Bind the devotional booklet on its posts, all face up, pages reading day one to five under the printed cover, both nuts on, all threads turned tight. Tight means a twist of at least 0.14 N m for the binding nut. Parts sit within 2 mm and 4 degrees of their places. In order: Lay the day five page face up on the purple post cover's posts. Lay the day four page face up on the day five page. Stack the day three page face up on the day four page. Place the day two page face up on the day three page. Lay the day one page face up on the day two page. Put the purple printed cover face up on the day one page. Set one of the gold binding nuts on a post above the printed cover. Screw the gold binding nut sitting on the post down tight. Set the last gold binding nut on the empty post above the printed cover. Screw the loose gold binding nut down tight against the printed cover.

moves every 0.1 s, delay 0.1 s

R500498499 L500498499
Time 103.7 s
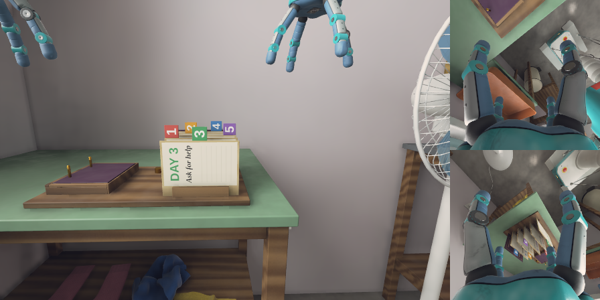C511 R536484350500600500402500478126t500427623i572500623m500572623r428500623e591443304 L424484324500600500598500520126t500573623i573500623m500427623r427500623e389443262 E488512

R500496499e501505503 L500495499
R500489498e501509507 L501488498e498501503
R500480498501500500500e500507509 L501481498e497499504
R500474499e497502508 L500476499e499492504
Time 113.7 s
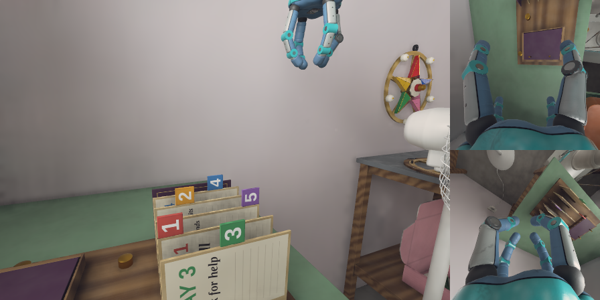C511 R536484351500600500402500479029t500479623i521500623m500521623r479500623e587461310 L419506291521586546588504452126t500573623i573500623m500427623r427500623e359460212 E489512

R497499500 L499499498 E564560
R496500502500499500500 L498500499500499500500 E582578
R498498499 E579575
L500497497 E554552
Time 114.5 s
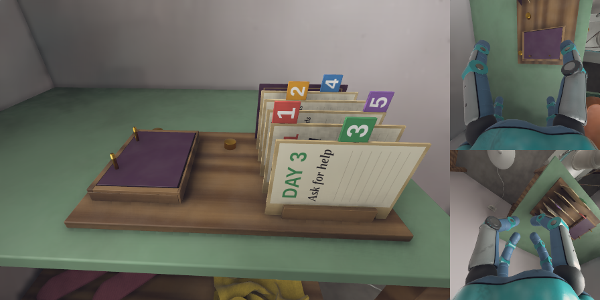C533 R580476327500600500402500518029t500479623i521500623m500521623r479500623e612453269 L449497318537586535563504422126t500573623i573500623m500427623r427500623e364452268 E511533

hold
L500499500
hold
Li503500499r497500499
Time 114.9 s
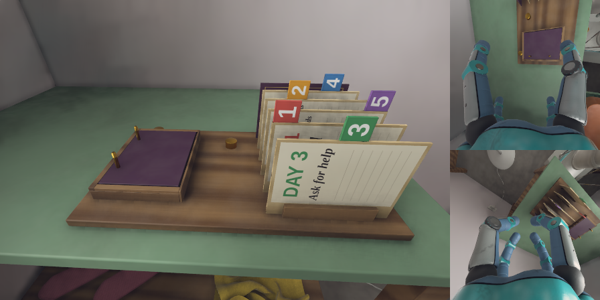C533 R581475327500600500402500519029t500479623i521500623m500521623r479500623e613453269 L450497318538586535562504422126t500573623i573500623m500427623r427500623e364452269 E512534

Li511500495r489500495
Li514500492r486500492
Li518500489r482500489
R500499499 Li513500490r487500490
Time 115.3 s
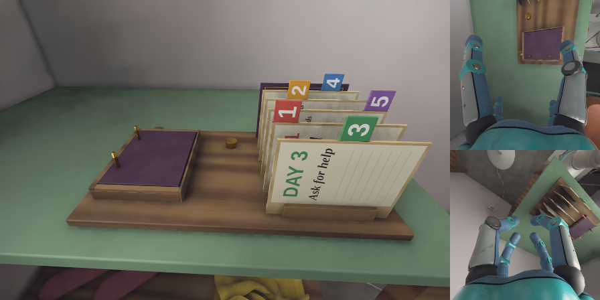C533 R581475327500600500402500519029t500479623i521500623m500521623r479500623e613453269 L450497318538586535562504422126t500573623i584500618m500427623r416500618e364452269 E512534

Li510500492r490500492
hold
Li503500498r497500498
R500499499 Lt500497500m500503500
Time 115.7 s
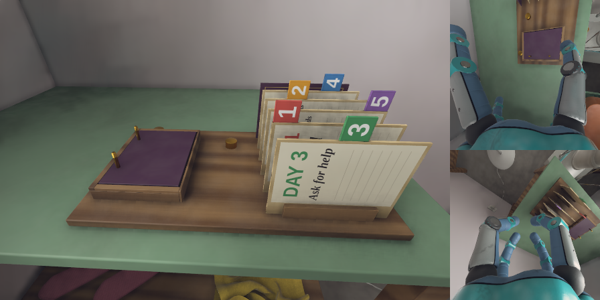C533 R581475327500600500402500519029t500479623i521500623m500521623r479500623e613453269 L450497318538586535562504422126t500573623i596500609m500427623r404500609e364452269 E512534

R498504497499502503500e504501497 L499503500t500488500m500512500
R495509495498505507500e508501494 L498508502t500488500m500512500
R493514493497508511500e511504493 L498512503t500490500m500511500
R491518492496510513500e514508490 L497515504t500493500m500511500
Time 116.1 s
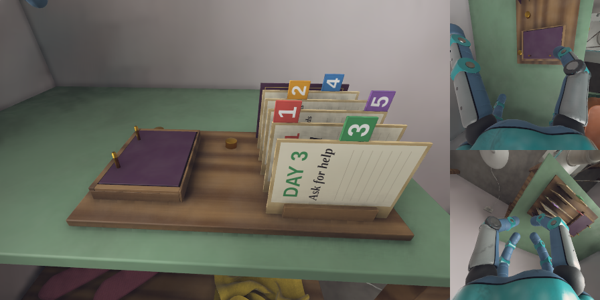C533 R580478326495600499403495522029t500479623i521500623m500521623r479500623e615453268 L450499319538586534562504422111t500562624i597500608m500437624r403500608e364453269 E512534

R491520491496510514500e515512490 L497516504t500495500m500511500
R491520491496510514500 L497516504t500495500m500511500
R491521491496510514500 L497517504t500494500m500511500
R490520491497510514500 L497516504t500493500m500511500
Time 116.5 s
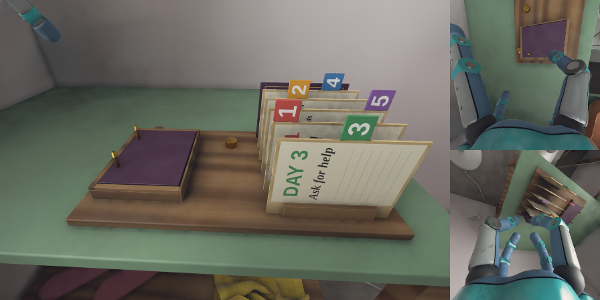C533 R576486322474597495410478537029t500479623i521500623m500521623r479500623e621458264 L448506321538586534562504422091t500555624i596500608m500450624r404500608e364455270 E512534

R491519491497510514500 L497516504t500492500m500511500
R491520491496510514500 L497516504t500492500m500512500
R490521491496510514500 L497516504t500492500m500512500
R490520491496510513500 L496517504t500491499m500513499
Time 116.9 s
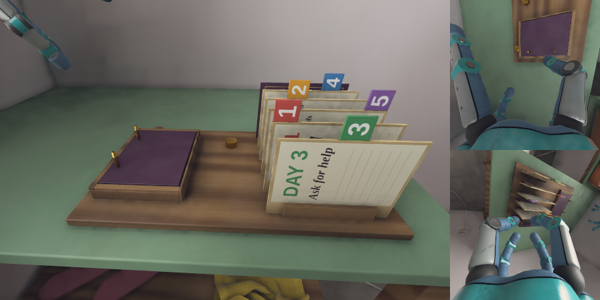C533 R570497318452587495425461554029t500479623i521500623m500521623r479500623e627467259 L447515323538586534562504422066t500544624i596500608m500465624r404500608e364458271 E512534

R491520491496510513500 L496516504499499500500t500488500m500508500
R491520491496510514500 L497516504t500488500m500506500
R491522492497509513500 L497516504500500500500t500488500m500504500
R491523493498507511500 L497516504t500496499m500507498
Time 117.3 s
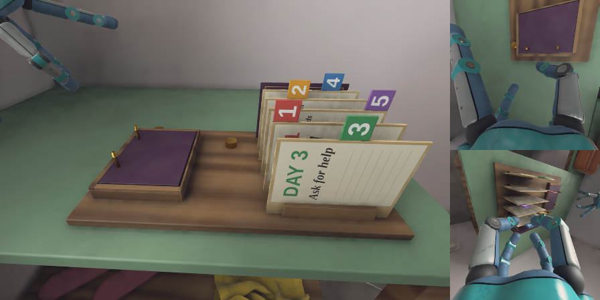C533 R566506315435576499443452567029t500479623i521500623m500521623r479500623e632477252 L446523325537586534563503422042t500530623i596500608m500475624r404500608e364461273 E512534

R491524495498505508500 L497516504t500487494i498500502m500522490r502500502
R492524497498504505500 L497516504t500497500i499500500m500501500r501500500
R493522499499503503500 L497514504t500491497i499500501m500509496r501500501
R495518499500502502500 L497511503t500504503i501500499m500490504r499500499
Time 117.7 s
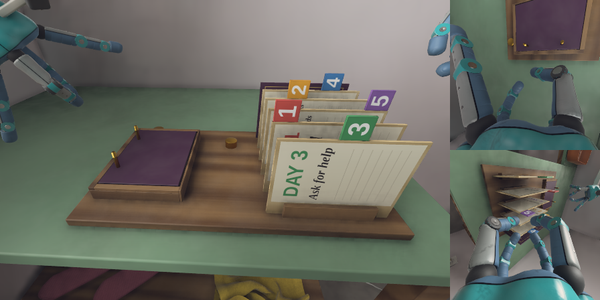C533 R563515313427569502453448572029t500479623i521500623m500521623r479500623e634485248 L445530327538586534563503422019t500521620i595500610m500488619r405500610e364465274 E512534

R497510499 L499506501t500502502i503500497r497500497
R499503499 Li502500498r498500498
Li503500498r497500498
hold
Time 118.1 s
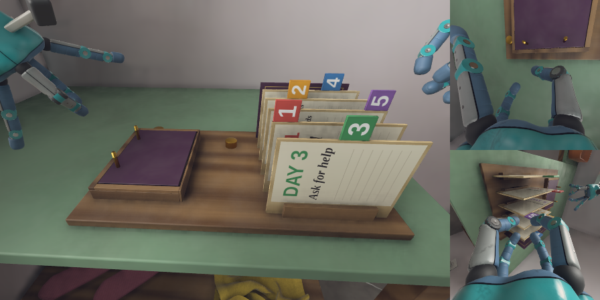C533 R561520313426567503456448573029t500479623i521500623m500521623r479500623e634489247 L444533328538586534563503422030t500523623i594500610m500479623r406500610e364467274 E512534

Li502500498r498500498
hold
L500497499
hold
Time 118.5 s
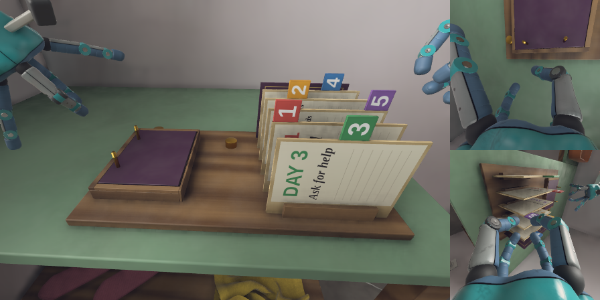C533 R561520313426567503456448573029t500479623i521500623m500521623r479500623e634489247 L444533328538586534563504422031t500523623i596500608m500478623r404500608e364467274 E512534

L500497499
hold
hold
hold
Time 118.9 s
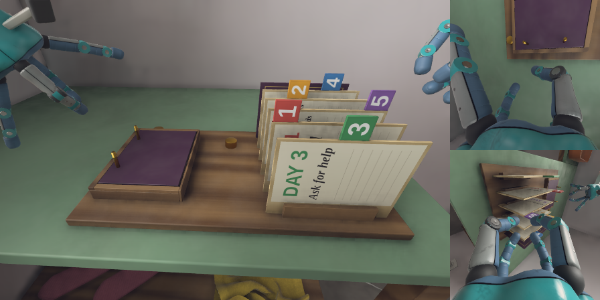C533 R561520313426567503456448573029t500479623i521500623m500521623r479500623e634489247 L444532328538586534563504422031t500523623i596500608m500478623r404500608e364467274 E512534

R497504501500499501500
R494509503
R491511503
R489511502i499500500m500499500r501500500
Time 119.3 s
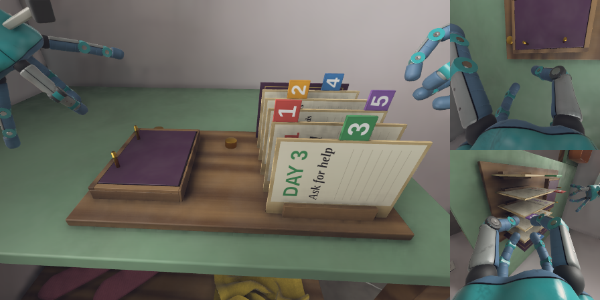C533 R559523314425567502455447572029t500479623i521500623m500521623r479500623e633490248 L444532328538586534563504422031t500523623i596500608m500478623r404500608e364466274 E512534

R487512501t500505499i494500498m500494498r506500498
R486512500t500504500i497500500m500497500r503500500
R485511500t500504498i495500498m500495498r505500498
R486511500t500508496i487500494m500487494r513500494
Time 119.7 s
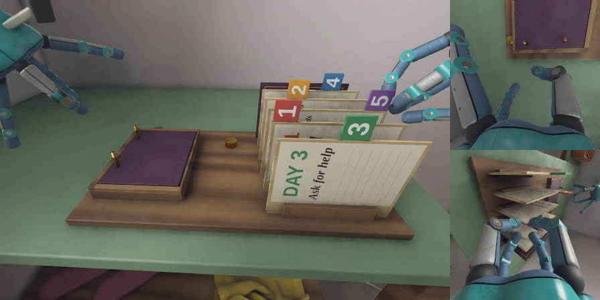C533 R554529315425567502455447572022t500482623i518500623m500518623r482500623e630494250 L444532328538586534563504422031t500523623i596500608m500478623r404500608e364466274 E512534

R487510500t500504501i497500501m500497501r503500501
R490508499t500501502
R494504499t500500502i507500503m500501503r499500503
Rt500504501m500497501r503500501
